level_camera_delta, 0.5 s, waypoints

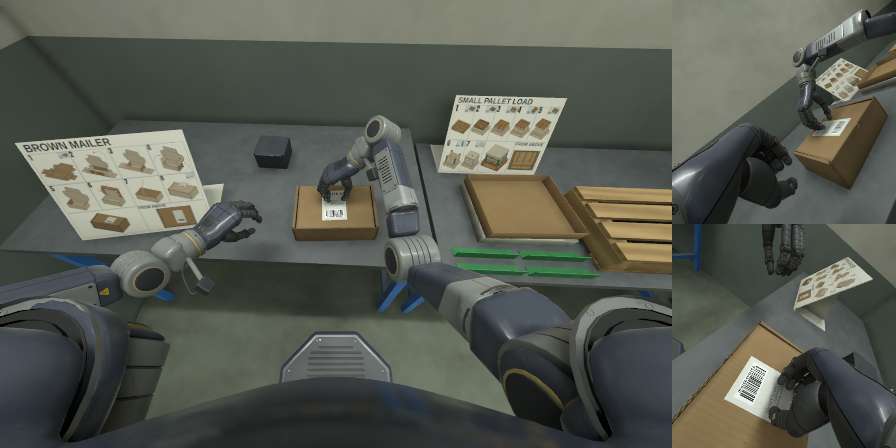R 0 545 446, 0 100 -6, -100 0 -2, 31, tips 15 24 124, 21 69 125, 4 70 125, -12 71 122, -28 72 109. L -209 481 305, 31 83 47, -45 56 -69, 17, tips 15 -31 124, 21 -62 125, 4 -63 125, -12 -63 121, -27 -65 109. Base. Head 0 57. Camera 647, 0 84 54, 100 0 0

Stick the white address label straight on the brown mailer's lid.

R499515528501500500501t500500500i500499500m500499500l500500500 L500501500500500500499t500499500r500501500l500500500 B500499500
